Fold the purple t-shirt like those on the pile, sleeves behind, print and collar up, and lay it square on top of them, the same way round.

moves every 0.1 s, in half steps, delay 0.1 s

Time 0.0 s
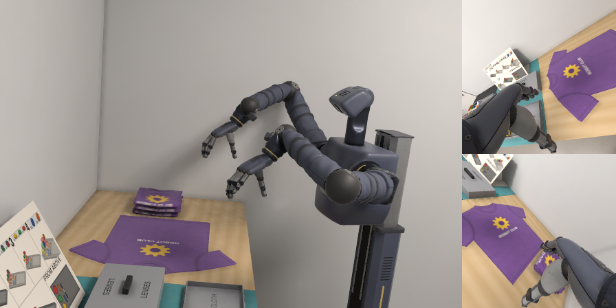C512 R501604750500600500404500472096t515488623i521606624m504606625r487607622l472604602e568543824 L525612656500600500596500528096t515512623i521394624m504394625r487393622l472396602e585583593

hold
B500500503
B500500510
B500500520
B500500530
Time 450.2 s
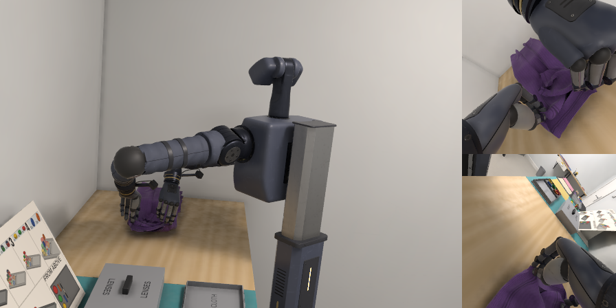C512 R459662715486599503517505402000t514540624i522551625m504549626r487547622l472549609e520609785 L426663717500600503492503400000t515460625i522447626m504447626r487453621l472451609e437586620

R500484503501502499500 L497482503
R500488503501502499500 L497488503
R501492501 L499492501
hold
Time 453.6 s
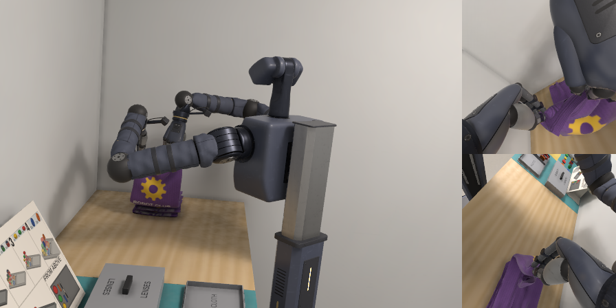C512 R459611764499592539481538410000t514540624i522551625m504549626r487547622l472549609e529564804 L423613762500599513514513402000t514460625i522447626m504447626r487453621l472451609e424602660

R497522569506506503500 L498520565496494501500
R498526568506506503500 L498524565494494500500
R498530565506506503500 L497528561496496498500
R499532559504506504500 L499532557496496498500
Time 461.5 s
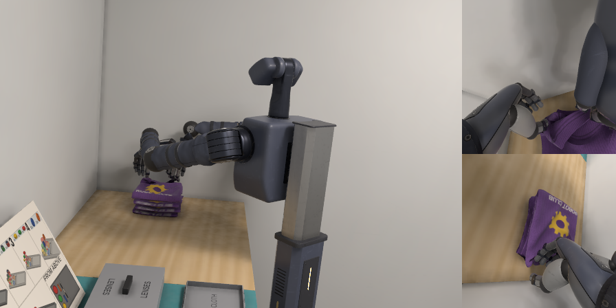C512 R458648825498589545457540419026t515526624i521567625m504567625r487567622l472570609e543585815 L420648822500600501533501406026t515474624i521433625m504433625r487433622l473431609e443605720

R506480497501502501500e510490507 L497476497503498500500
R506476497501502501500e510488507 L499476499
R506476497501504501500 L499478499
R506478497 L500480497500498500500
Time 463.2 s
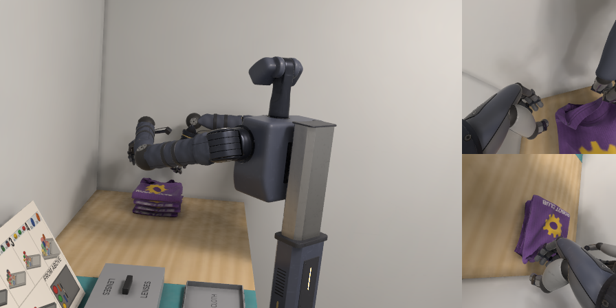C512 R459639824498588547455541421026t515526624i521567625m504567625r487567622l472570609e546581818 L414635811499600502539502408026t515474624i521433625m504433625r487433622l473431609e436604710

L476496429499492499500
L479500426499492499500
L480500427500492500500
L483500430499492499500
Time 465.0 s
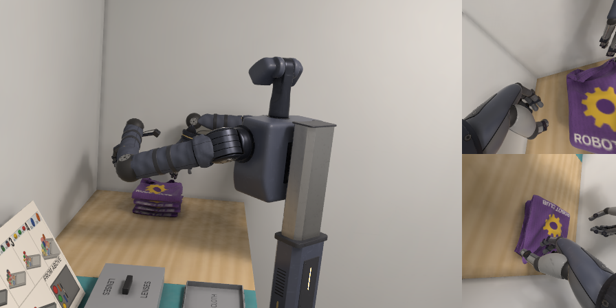C512 R459639824498588547455541421040t571575597i526630609m504630621r484616619l465596605e546581818 L406634781500600501550501413026t515474624i521433625m504433625r487433622l473431609e426607682

Rt489517487i500506494m501509493r500511492l498513491
Rt495501501i497494506m500495504r500500501l500504497
Rt498485510i491464523m499454520r501479514l501491507
Rt490472513i490430527m500411502r503431512l505459515
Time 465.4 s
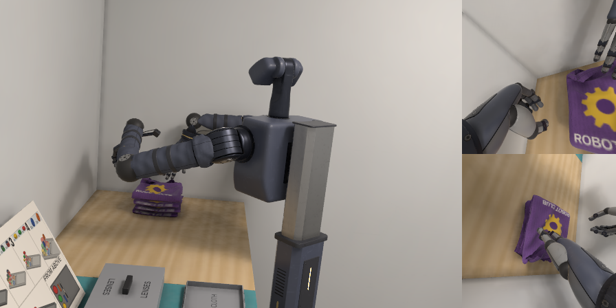C512 R459639824498588547455541421024t558601577i525636604m505645611r483639604l461619590e546581818 L406634781500600501550501413026t515474624i521433625m504433625r487433622l473431609e426607682

Rt478459508i495420515m502407465r506405479l513427495
Rt468455498i499444502m502440453r506424453l515432468
Rt476468493i501475497r504467452l506460460
Rl505490471
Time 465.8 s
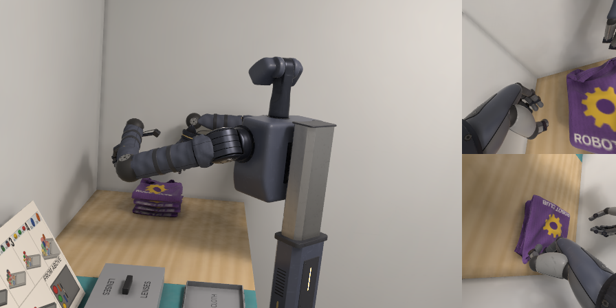C512 R459639824498588547455541421000t537563588i517558627m506546589r489545592l472549590e546581818 L406634781500600501550501413026t515474624i521433625m504433625r487433622l473431609e426607682

Rt494495496i500498499m500498496r500500492
R501500499501502501500t497497498i500495499m500500495r500500497l501500495
R497498494 L500500497500498500500
R493496490501502504500i500498500 L499498493
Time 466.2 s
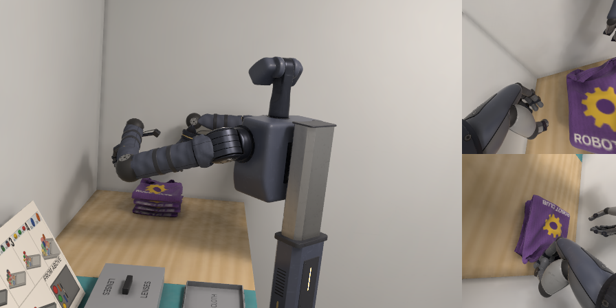C512 R459639824498588547454541421000t522545581i517550625m506543576r490540567l477539561e546581818 L406634781500600501550501413026t515474624i521433625m504433625r487433622l473431609e426607682

R485496478500504508500i500499500 L498496486
R480496467500508511500 L498494480499500499500
R471494458501510516500 L496492476
R466494455501510518500 L496490473
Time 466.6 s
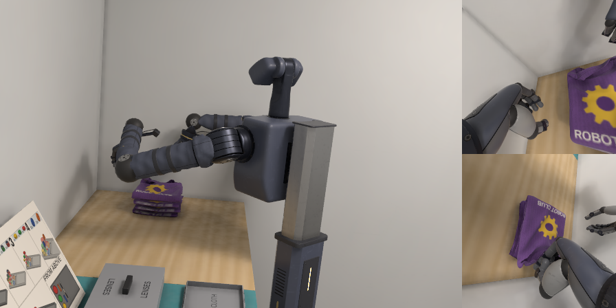C512 R455638819495588548448538424000t522544581i517548625m506543575r490540566l477539560e546581818 L405633778500600500550500414026t515474624i521433625m504433625r487433622l473431609e426607679

R464498454498510521500e499500499 L495490472499500501500
R461500454498512524500 L495490472
R460500455498512524500 L494490473
R460506455497512525500 L496490473
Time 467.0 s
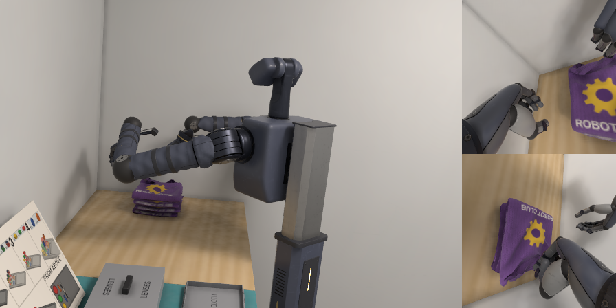C512 R448638810486587548437530428000t522544581i517548625m506543575r490540566l477539560e545582817 L404632772500600500550500414026t515474624i521433625m504433625r487433622l473431609e425606675

R459514457497514528500 L495490472e496488473
R456520459496514531500 L495492474e498488474
R458526468497508525500 L496492479
R465530481497504517500 L498494483
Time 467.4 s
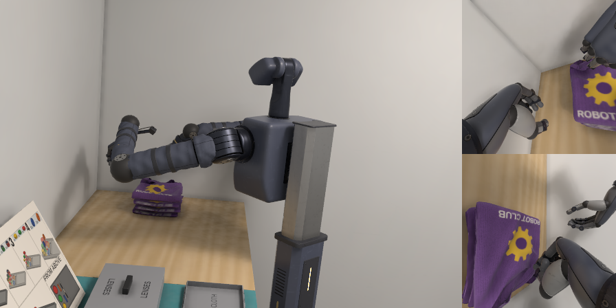C512 R437641800472583548425512435000t522544581i517548625m506543575r490540566l477539560e542587815 L403629766500600500550500414026t515474624i521433625m504433625r487433622l473431609e424604668

R473536495 L498494486
R480536502 L499494490
R489528505
R494518506
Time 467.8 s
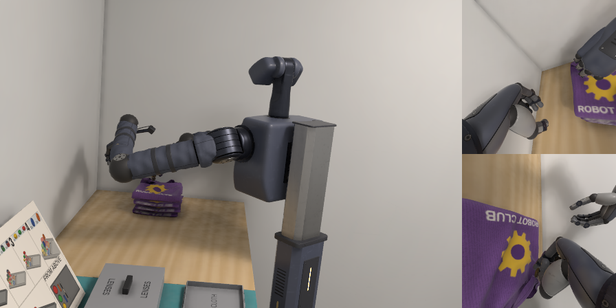C512 R432647799469582548424508436000t522544581i517548625m506543575r490540566l477539560e540592812 L403628763500600500550500414026t515474624i521433625m504433625r487433622l473431609e424604666

L500498500
hold
hold
hold
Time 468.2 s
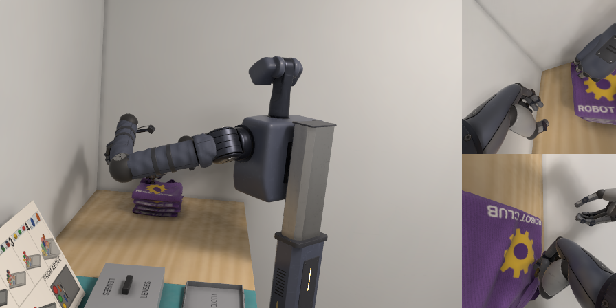C512 R431650799468582548424508436000t522544581i517548625m506543575r490540566l477539560e539593811 L403628763500600500550500414026t515474624i521433625m504433625r487433622l473431609e424603666

R500502500
R500504503
R500506503
R498506504
R497510506
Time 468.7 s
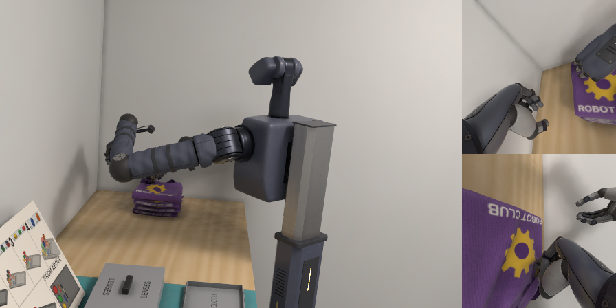C512 R431651800468582548424508436000t522544581i517548625m506543575r490540566l477539560e539594811 L402628763500600500550500414026t515474624i521433625m504433625r487433622l473431609e424603666

R496510507
R495510513
R495508515
R495506518
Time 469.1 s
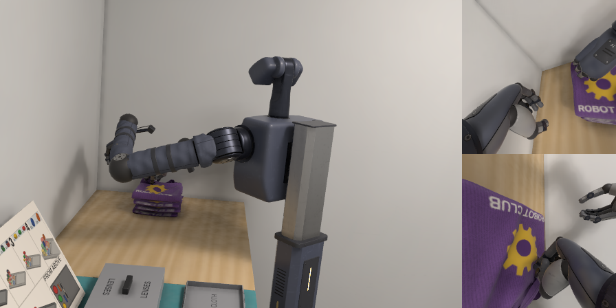C512 R430653803468582548424508436000t522544581i517548625m506543575r490540566l477539560e538595810 L402628763500600500550500414026t515474624i521433625m504433625r487433622l473431609e424603666

R497504520
R497502523
R497500523
R497496523
